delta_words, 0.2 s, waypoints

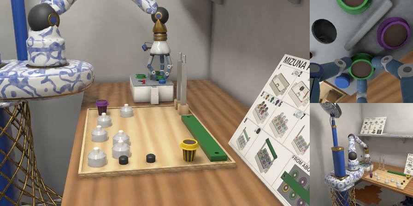R 26 291 1449, 2 100 -4, 94 0 35, 35, tips 0 -26 147, 23 14 147, -21 13 147. Base. Camera 394, 0 28 96, 100 0 0

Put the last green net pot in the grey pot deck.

R down 8 away 1 tipaway 0 close 14t500505498i486495495m513493494 B500500500
